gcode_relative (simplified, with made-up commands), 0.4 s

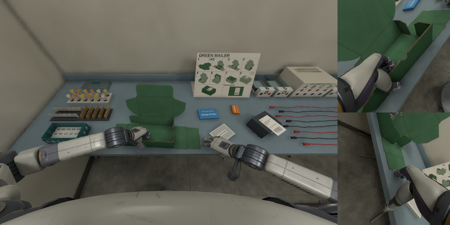R 352 -242 12, 16 -10 -98, 69 72 4, 96, tips 15 -12 123, 21 106 124, 4 106 126, -13 107 122, -27 102 104. L 401 136 18, -9 -6 -99, -90 42 5, 41, tips 16 -18 124, 21 -72 125, 4 -76 123, -12 -78 121, -27 -77 109. Base. Head 0 52. Camera 123 -1 636, 62 0 -79, 0 -100 0

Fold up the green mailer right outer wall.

T1 G91 G1 X-6.7 Y17.4 Z-2.6 A0.0 B-0.1 C-1.1 S95.5
T2 G91 G1 X0.0 Y0.0 Z0.0 A0.0 B0.0 C0.0 S46.2
T2 M100 (thumb) -1.0 3.5 0.4
T2 M100 (index) -0.2 -1.7 0.1
T2 M100 (middle) 0.0 -1.2 0.1
